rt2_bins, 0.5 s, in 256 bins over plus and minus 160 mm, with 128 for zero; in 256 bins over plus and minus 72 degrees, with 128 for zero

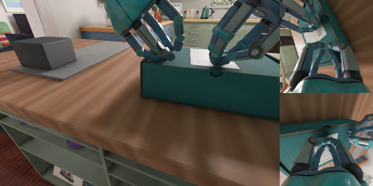R 416 -22 924, -2 44 -90, 68 67 32, 0, tips 0 -5 120, 4 0 123, 0 6 121, -4 0 121. L 407 64 932, 33 -62 -71, -94 -23 -25, 16, tips 0 15 123, 14 0 123, 0 -15 124, -14 0 123. Base. Head 20 31. Camera 161 31 988, 80 29 -52, 34 -94 0

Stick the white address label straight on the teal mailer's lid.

0 159 123 127 128 128 128 255 128 128 128 128 128 128 128 128 128 128 128 128 128 128 128 128 128 128 221 128 128 128 128 128 128 128 128 128 127 128 129 128 128 128 128 128
